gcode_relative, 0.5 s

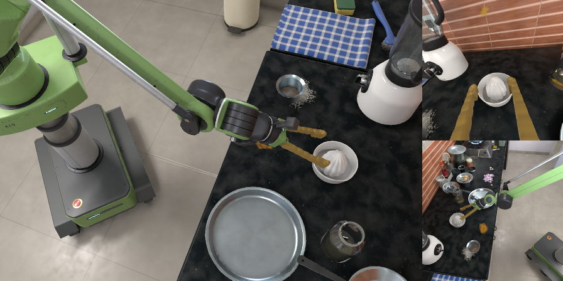R 733 738 943, 39 76 -52, 89 -46 0, 71. Camera 1018 339 1768, -46 16 -87, 41 91 -6

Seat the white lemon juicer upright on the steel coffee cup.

G91 G1 X2.1 Y4.2 Z-2.4
